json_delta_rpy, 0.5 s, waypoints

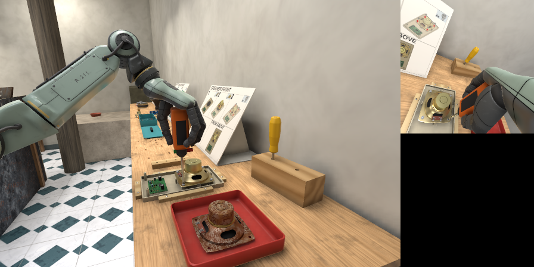R 472 244 151, 1 1 -100, 99 -15 1, 36, tips 9 27 147, 28 78 149, 7 85 150, -16 76 146. Base. Camera 514 -308 310, 1 97 -26, 100 -2 -4

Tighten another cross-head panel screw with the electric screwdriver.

{"arm": {"position": {"x": -1.1, "y": -2.6, "z": -1.0}, "rotation": {"roll": -0.3, "pitch": 0.4, "yaw": 4.9}, "grip": 0.18, "thumb": {"thumb_x": 24.5, "thumb_y": 39.9, "thumb_z": -13.4}, "index": {"index_x": -1.4, "index_y": -18.7, "index_z": -6.5}, "middle": {"middle_x": -1.9, "middle_y": -18.1, "middle_z": -6.0}}}
